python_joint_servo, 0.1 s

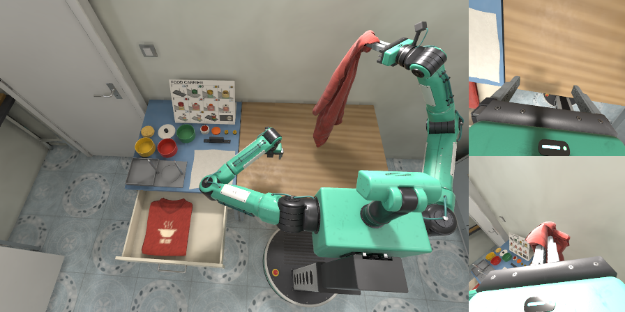R joints 97 18 -40 96 56 -82 31, 645 -21 968, 79 54 -29, 57 -82 0, 4. L joints 38 58 -44 123 68 -102 52, 464 310 377, 0 0 -100, 0 -100 0, 110. Torso joints 745. Base. Camera -167 405 1625, 45 7 -89, 6 -100 -5
right.servo_j([1.689, 0.323, -0.691, 1.667, 0.981, -1.437, 0.536])
right.gripper.move(0.004)
left.servo_j([0.671, 1.014, -0.762, 2.145, 1.195, -1.787, 0.904])
left.gripper.move(0.110)
torso.move(0.745)
base.move(0.000, 0.000, 0.000)

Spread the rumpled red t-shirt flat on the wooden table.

right.servo_j([1.687, 0.324, -0.689, 1.672, 0.982, -1.436, 0.536])
right.gripper.move(0.000)
